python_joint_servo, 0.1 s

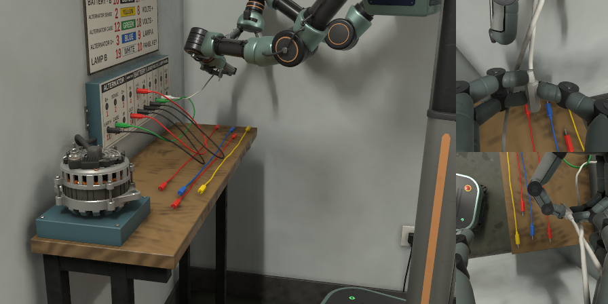R joints 33 -9 88 19 -115 -2, 565 -80 260, 4 43 -90, 96 23 15, 126, tips 0 -75 145, 12 73 146, -12 73 147. L joints 33 -10 59 51 -78 0, 622 -48 207, 15 -86 -49, -99 -9 -15, 5, tips 0 12 129, 12 -10 131, -12 -10 130. Torso joints 819. Base. Camera -292 1537 501, 47 -83 -30, -87 -49 1
right.servo_j([0.570, -0.162, 1.537, 0.331, -2.009, -0.027])
right.gripper.move(0.126)
right.move_thumb(0.000, -0.075, 0.145)
right.move_index(0.012, 0.073, 0.146)
right.move_middle(-0.012, 0.073, 0.147)
left.servo_j([0.578, -0.167, 1.033, 0.894, -1.366, -0.001])
left.gripper.move(0.005)
left.move_thumb(0.000, 0.012, 0.129)
left.move_index(0.012, -0.010, 0.131)
left.move_middle(-0.012, -0.010, 0.130)
torso.move(0.819)
base.move(0.000, 0.000, 0.000)

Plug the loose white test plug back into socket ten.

right.servo_j([0.566, -0.155, 1.578, 0.340, -2.014, -0.018])
right.move_index(0.012, 0.074, 0.146)
right.move_middle(-0.012, 0.075, 0.146)
left.servo_j([0.576, -0.157, 1.015, 0.899, -1.361, -0.011])
left.gripper.move(0.000)
left.move_thumb(0.000, -0.003, 0.119)
left.move_index(0.012, 0.004, 0.122)
left.move_middle(-0.012, 0.004, 0.123)
